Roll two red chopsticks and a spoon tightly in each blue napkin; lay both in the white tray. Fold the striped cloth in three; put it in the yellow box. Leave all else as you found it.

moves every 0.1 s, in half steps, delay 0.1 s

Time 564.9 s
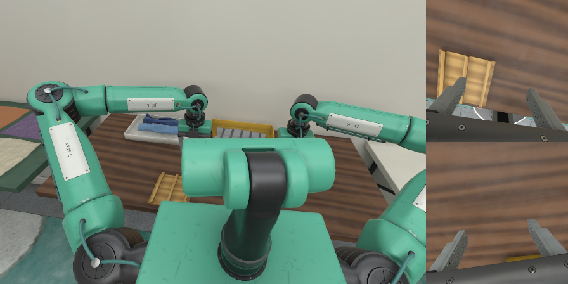C538 R575635400500600500400500508090e654578351 L490635409500600500600500492090e404571375

hold
hold
hold
hold
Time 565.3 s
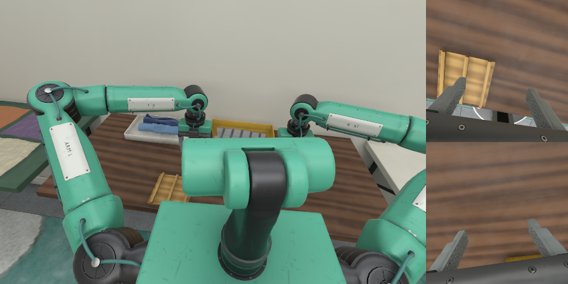C538 R575635400500600500400500508090e654578351 L490635409500600500600500492090e404571375

hold
hold
hold
hold
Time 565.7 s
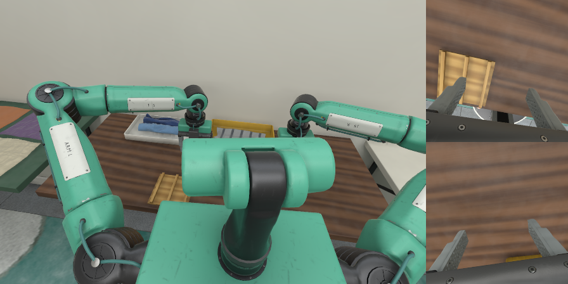C538 R575635400500600500400500508090e654578351 L490635409500600500600500492090e404571375

hold
hold
hold
hold
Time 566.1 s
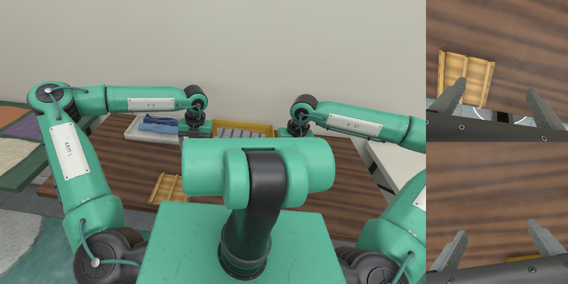C538 R575635400500600500400500508090e654578351 L490635409500600500600500492090e404571375

done
